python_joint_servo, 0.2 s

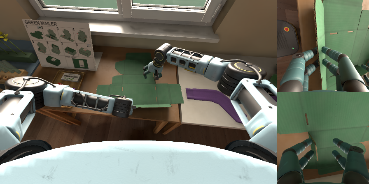R joints 68 22 -91 67 76 -61 -42, 560 -81 843, 12 18 -98, 1 98 18, 51, tips 19 -34 131, 19 33 131, -19 33 131, -19 -32 131. L joints 60 31 -107 120 28 -80 -81, 348 59 832, 37 -2 -93, 93 -5 37, 0, tips 19 2 130, 19 -11 130, -19 -9 130, -19 4 130. Torso joints 763. Base. Head 0 62. Camera 118 0 1444, 47 0 -88, 0 -100 0
right.servo_j([1.182, 0.390, -1.583, 1.174, 1.325, -1.072, -0.738])
right.gripper.move(0.051)
right.move_thumb(0.019, -0.034, 0.131)
right.move_index(0.019, 0.033, 0.131)
right.move_middle(-0.019, 0.033, 0.131)
right.move_ring(-0.019, -0.032, 0.131)
left.servo_j([1.050, 0.547, -1.870, 2.102, 0.492, -1.400, -1.409])
left.gripper.move(0.000)
left.move_thumb(0.019, 0.002, 0.130)
left.move_index(0.019, -0.011, 0.130)
left.move_middle(-0.019, -0.009, 0.130)
left.move_ring(-0.019, 0.004, 0.130)
torso.move(0.763)
base.move(0.000, 0.000, 0.000)
head.move(0.002, 1.082)

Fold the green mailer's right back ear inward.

right.servo_j([1.192, 0.269, -1.621, 1.074, 1.273, -1.118, -0.681])
right.gripper.move(0.049)
right.move_thumb(0.019, -0.033, 0.130)
right.move_middle(-0.019, 0.034, 0.131)
left.servo_j([1.050, 0.549, -1.872, 2.098, 0.492, -1.392, -1.415])
left.move_thumb(0.019, -0.009, 0.123)
left.move_index(0.019, 0.008, 0.121)
left.move_middle(-0.019, 0.011, 0.119)
left.move_ring(-0.019, -0.014, 0.119)
head.move(0.000, 1.081)
